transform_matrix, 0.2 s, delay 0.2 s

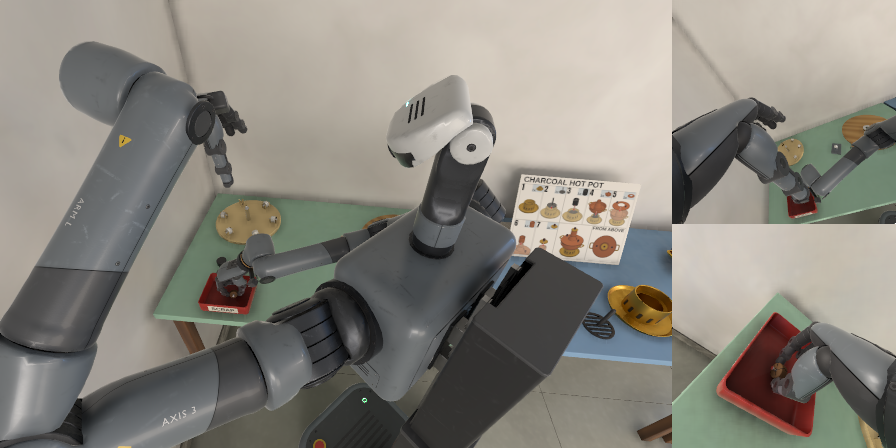R 553 137 784, 0 -1 -100, 73 68 -1, 10, tips 17 28 123, 25 63 125, 6 45 63, -14 43 56. L 361 149 1381, 0 -33 -94, -77 61 -21, 96, tips 17 13 122, 29 -106 123, 6 -107 125, -18 -107 121. Base. Camera -101 363 1678, 51 -52 -68, -68 -73 5
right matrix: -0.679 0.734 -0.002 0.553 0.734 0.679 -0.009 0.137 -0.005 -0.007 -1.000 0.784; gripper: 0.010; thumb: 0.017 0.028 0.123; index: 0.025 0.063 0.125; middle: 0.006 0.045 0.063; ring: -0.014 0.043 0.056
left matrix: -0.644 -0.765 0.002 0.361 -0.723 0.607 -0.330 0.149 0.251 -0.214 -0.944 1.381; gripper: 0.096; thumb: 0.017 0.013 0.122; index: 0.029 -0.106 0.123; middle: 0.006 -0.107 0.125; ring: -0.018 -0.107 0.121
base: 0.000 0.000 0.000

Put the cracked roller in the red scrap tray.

right gripper: 0.013; thumb: 0.017 0.025 0.124; index: 0.025 0.066 0.125; ring: -0.013 0.042 0.056
left matrix: -0.644 -0.765 0.001 0.361 -0.723 0.607 -0.330 0.149 0.252 -0.214 -0.944 1.381
base: 0.000 0.000 -0.001
